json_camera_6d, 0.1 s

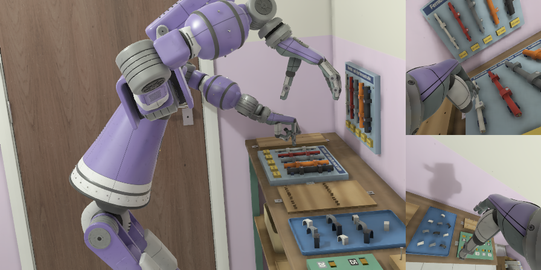R 245 -94 1370, 9 96 25, 96 -1 -27, 96, tips 15 -12 123, 21 106 124, 4 106 125, -13 107 122. L 334 28 2186, 40 90 15, -91 40 6, 0, tips 21 -44 80, 18 -45 123, 7 -43 74, -10 -40 66. Base. Camera 626, -8 -97 -25
{"right": {"position": [0.245, -0.094, 1.370], "rotation": [0.259, -0.262, 0.930, 0.962, -0.015, -0.272], "gripper": 0.096, "thumb": [0.015, -0.012, 0.123], "index": [0.021, 0.106, 0.124], "middle": [0.004, 0.106, 0.125], "ring": [-0.013, 0.107, 0.122]}, "left": {"position": [0.334, 0.028, 2.186], "rotation": [0.006, 0.161, -0.987, -0.914, 0.401, 0.060], "gripper": 0.000, "thumb": [0.021, -0.044, 0.080], "index": [0.018, -0.045, 0.123], "middle": [0.007, -0.043, 0.074], "ring": [-0.010, -0.040, 0.066]}, "base": [0.000, 0.000, 0.000]}

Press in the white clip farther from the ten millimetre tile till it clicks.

{"right": {"position": [0.245, -0.094, 1.370], "rotation": [0.259, -0.263, 0.929, 0.962, -0.014, -0.272], "gripper": 0.096, "thumb": [0.015, -0.012, 0.123], "index": [0.021, 0.106, 0.124], "middle": [0.004, 0.106, 0.125], "ring": [-0.013, 0.107, 0.122]}, "left": {"position": [0.361, 0.027, 2.186], "rotation": [0.006, 0.162, -0.987, -0.914, 0.401, 0.060], "gripper": 0.000, "thumb": [0.021, -0.044, 0.080], "index": [0.018, -0.047, 0.124], "middle": [0.007, -0.043, 0.074], "ring": [-0.010, -0.040, 0.066]}, "base": [0.000, 0.000, 0.000]}
